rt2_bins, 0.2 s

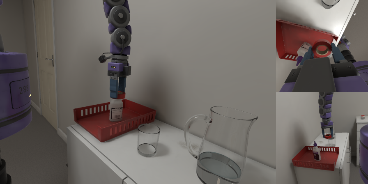R 499 -20 985, 0 0 -100, -57 -82 0, 61. Camera 400 -610 1134, 29 93 -23, 96 -28 8

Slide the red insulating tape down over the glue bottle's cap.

0 130 162 142 128 128 128 100
